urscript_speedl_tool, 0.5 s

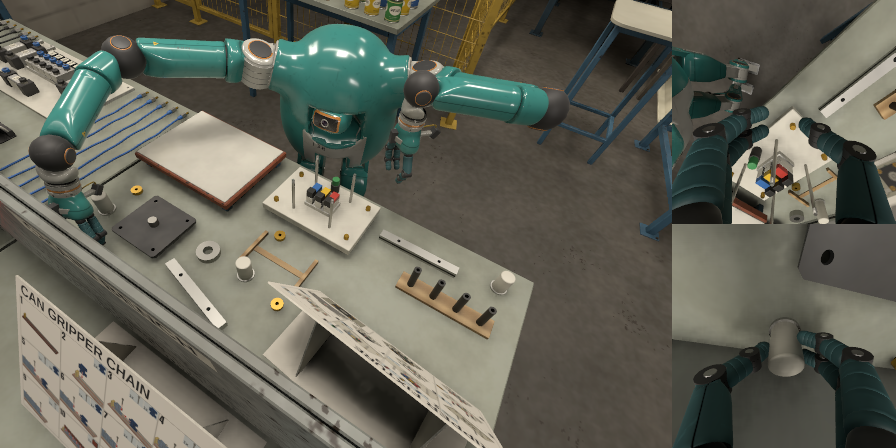R -540 725 466, -8 96 -28, 96 0 -28, 28, tips 0 -22 145, 12 22 146, -12 23 146. L 209 612 662, 0 100 0, 22 0 -98, 32, tips 0 25 145, 12 -25 147, -12 -24 146. Base. Camera 765, 7 79 61, 100 -8 0

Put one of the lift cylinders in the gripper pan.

speedl(in_tool([-0.004, 0.001, -0.014, 0.00, 0.00, -0.01]), a=5) # right
rq_move(229) # right
set_thumb([0.000, -0.007, 0.006]) # right
set_index([0.000, 0.003, 0.004]) # right
set_middle([0.000, 0.003, 0.002]) # right
speedl(in_tool([0.000, 0.000, 0.000, 0.00, 0.00, 0.00]), a=5) # left
rq_move(189) # left
set_thumb([0.000, 0.000, 0.000]) # left
set_index([0.000, 0.000, 0.000]) # left
set_middle([0.000, 0.000, 0.000]) # left
set_base([0.000, 0.000, 0.000])
